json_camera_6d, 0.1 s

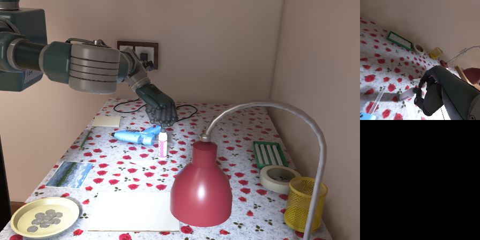R -51 24 1060, 4 95 32, 88 12 -45, 0, tips 18 36 106, 19 54 108, 6 45 63, -10 43 56, -22 42 51. Camera 1249, 4 -93 -36
{"arm": {"position": [-0.051, 0.024, 1.060], "rotation": [0.465, -0.297, 0.834, 0.884, 0.117, -0.452], "gripper": 0.000, "thumb": [0.018, 0.036, 0.106], "index": [0.019, 0.054, 0.108], "middle": [0.006, 0.045, 0.063], "ring": [-0.010, 0.043, 0.056], "little": [-0.022, 0.042, 0.051]}}

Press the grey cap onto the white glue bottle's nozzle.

{"arm": {"position": [-0.051, 0.026, 1.061], "rotation": [0.465, -0.296, 0.835, 0.885, 0.118, -0.451], "gripper": 0.000, "thumb": [0.018, 0.040, 0.104], "index": [0.020, 0.048, 0.105], "middle": [0.006, 0.045, 0.064], "ring": [-0.010, 0.043, 0.056], "little": [-0.021, 0.042, 0.052]}}
